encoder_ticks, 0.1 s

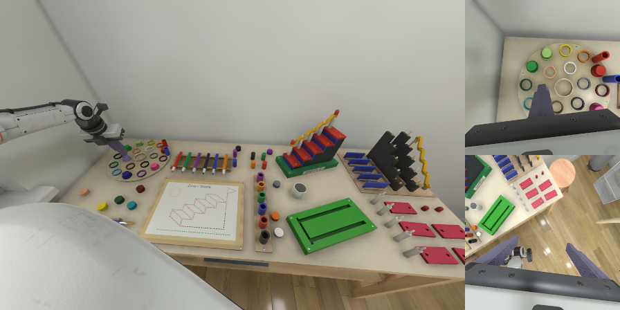R joints 14 109 20 113 -64 105 -137, 329 -419 1107, 17 -4 -98, -26 -97 0, 128. L joints 87 94 -103 71 91 -58 15, 367 731 798, 24 17 -96, 59 -80 0, 0. Torso joints 302. Base. Head 29 43. Camera 143 40 1276, 64 35 -68, 48 -88 0
2210,3293,2278,3328,1320,3245,491,128,3034,3116,878,2856,3086,1387,2214,0,302,0,0,2048,2373,2539

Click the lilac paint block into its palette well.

2208,3294,2279,3328,1320,3244,491,128,3021,3108,866,2848,3098,1409,2212,0,302,0,0,2048,2372,2539
